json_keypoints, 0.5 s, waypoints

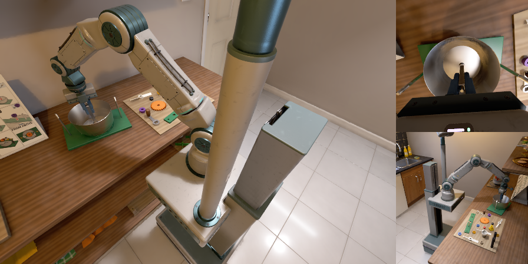R 603 205 115, 0 0 -100, -22 -97 0, 12. Base. Camera -166 336 678, 43 -52 -74, -72 -69 6
{"arm": {"points": [602.9, 205.6, 235.4, 607.0, 220.8, 115.4, 599.9, 189.9, 115.5]}, "base": [0.0, 0.0, 0.000]}

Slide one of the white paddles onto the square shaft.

{"arm": {"points": [602.7, 205.3, 234.6, 608.7, 227.9, 114.6, 598.2, 182.4, 114.6]}, "base": [0.2, 0.0, 0.000]}
